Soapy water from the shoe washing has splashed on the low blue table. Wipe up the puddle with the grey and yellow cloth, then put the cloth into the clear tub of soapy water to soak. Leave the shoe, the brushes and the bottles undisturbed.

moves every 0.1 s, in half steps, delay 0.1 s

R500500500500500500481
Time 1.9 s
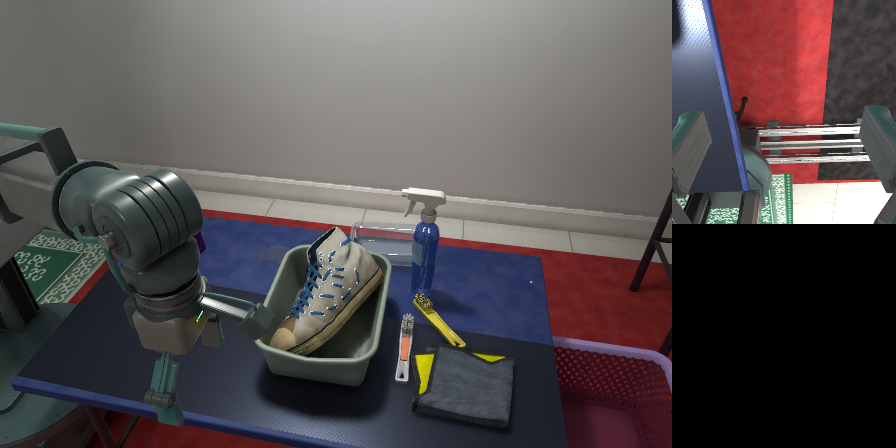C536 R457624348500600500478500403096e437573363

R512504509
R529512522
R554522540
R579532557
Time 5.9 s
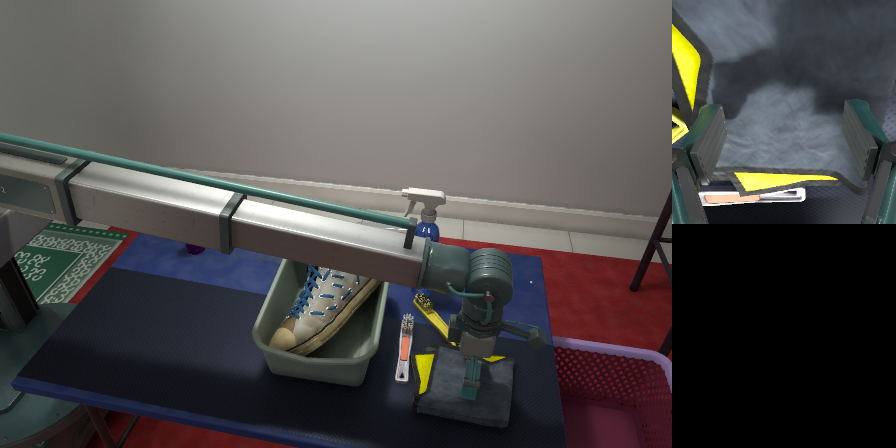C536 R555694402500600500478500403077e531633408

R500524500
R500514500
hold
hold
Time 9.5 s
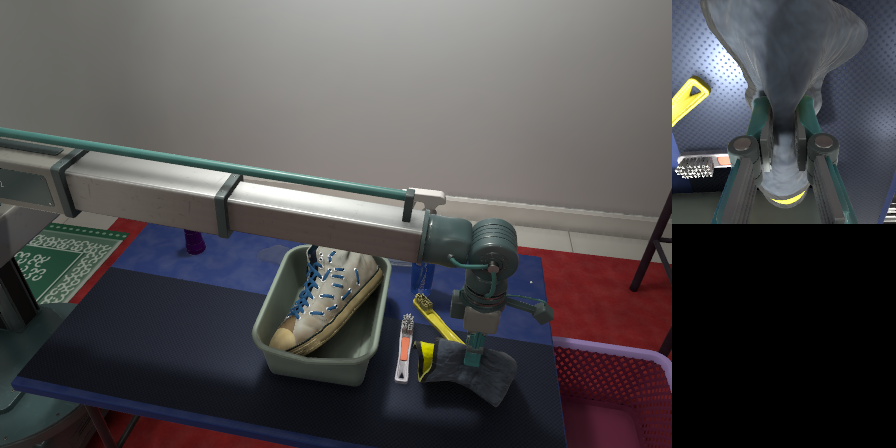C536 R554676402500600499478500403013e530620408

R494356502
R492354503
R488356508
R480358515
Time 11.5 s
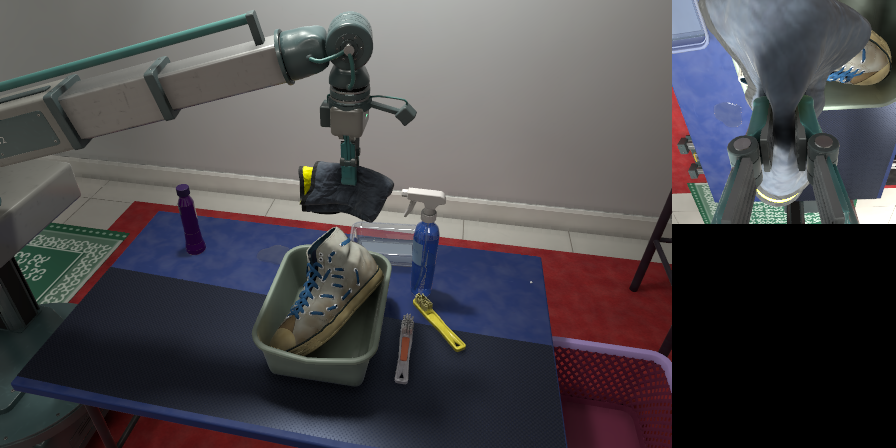C536 R501618453500600500478500403013e479567452

R398502601
R398502601
R398506603
R398512603
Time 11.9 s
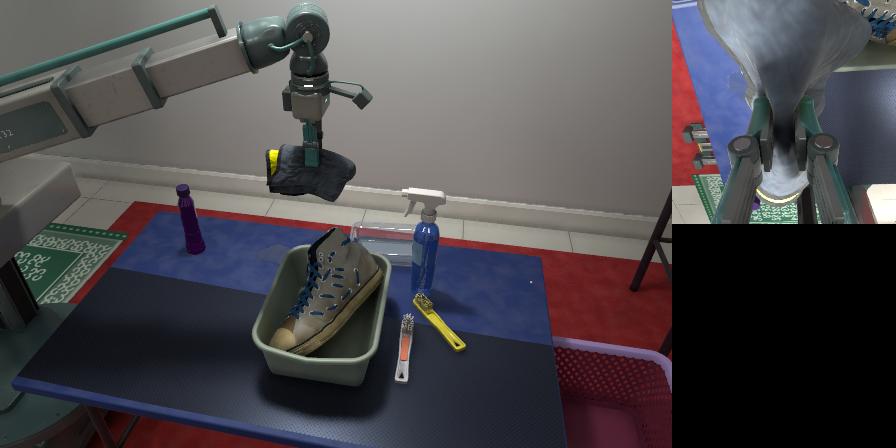C536 R483618471500600500478500402013e459568469

R402526602
R405542599
R414562594
R425580588
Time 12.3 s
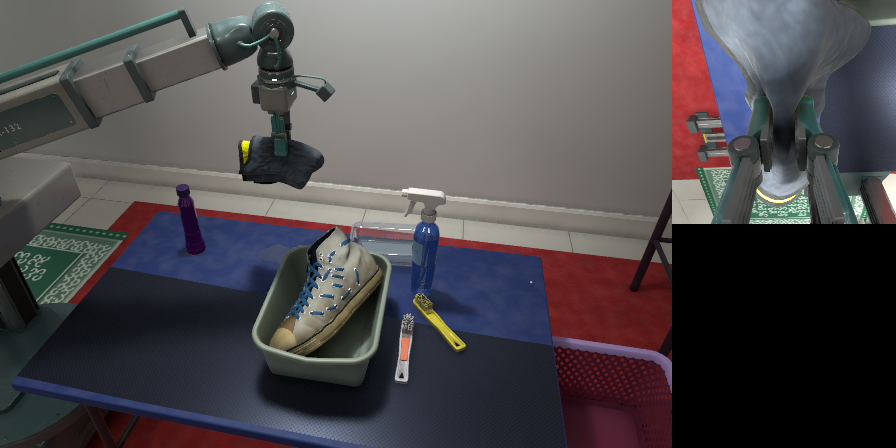C536 R469622485500600500478500402013e447571480

R442596577
R455604565
R470594548
R481576532
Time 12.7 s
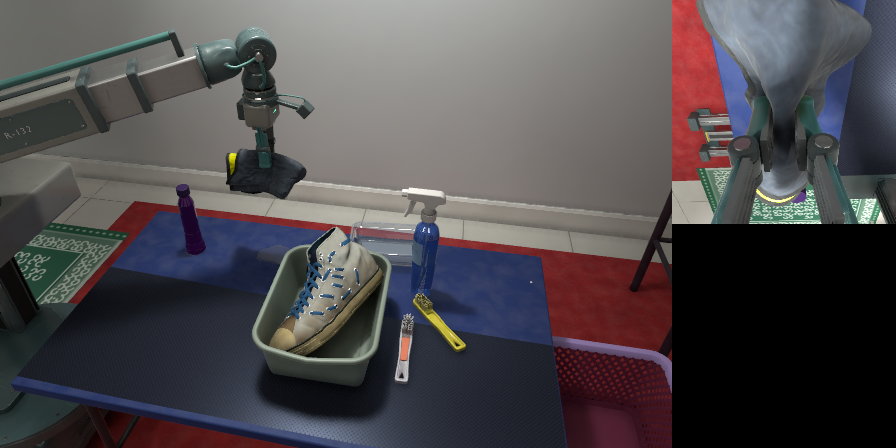C536 R460637498500600500478500402013e437583490

R490546518500500500500
hold
hold
R500502500
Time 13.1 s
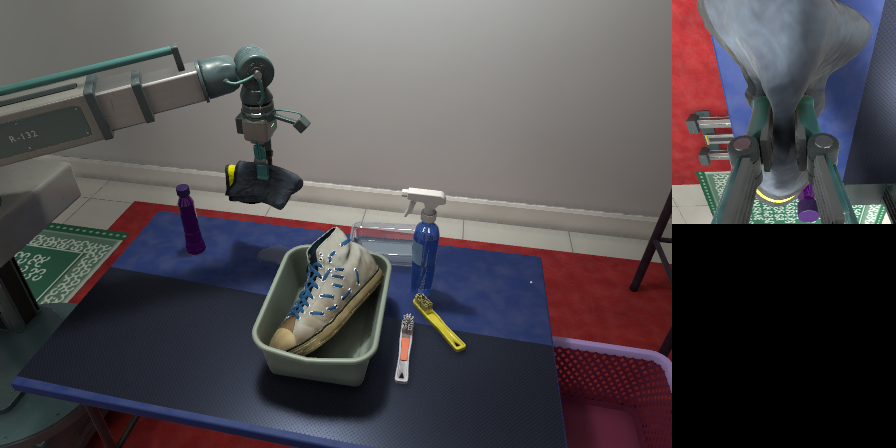C536 R458645501500600500478500402013e435591494

hold
hold
hold
hold
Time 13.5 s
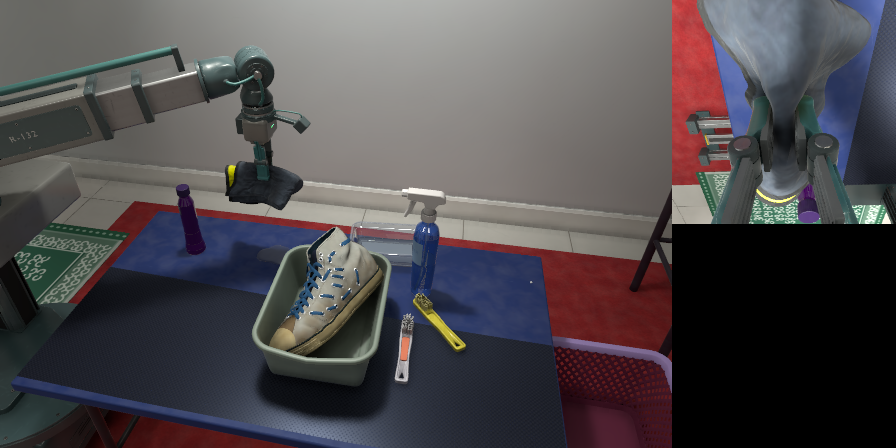C536 R458645501500600500478500402013e435592494

R500522500
R500548500
R500586500
R500612500
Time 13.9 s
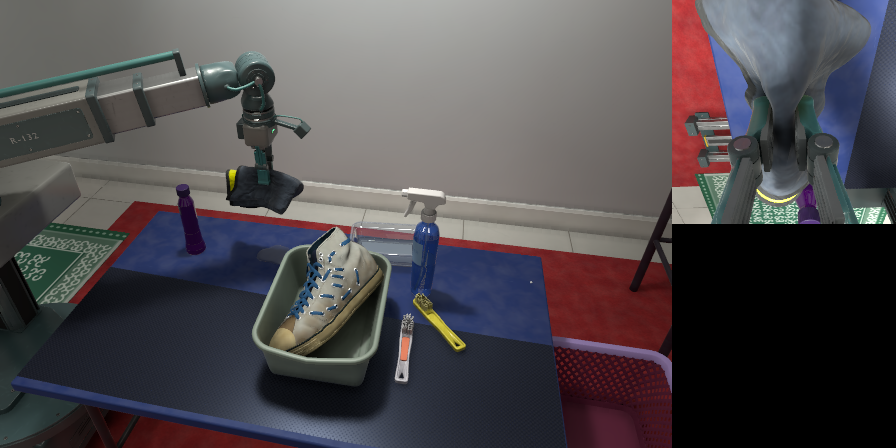C536 R458650501500600500478500402013e435594494

R500630500
R500638500
R500636500
R500630500
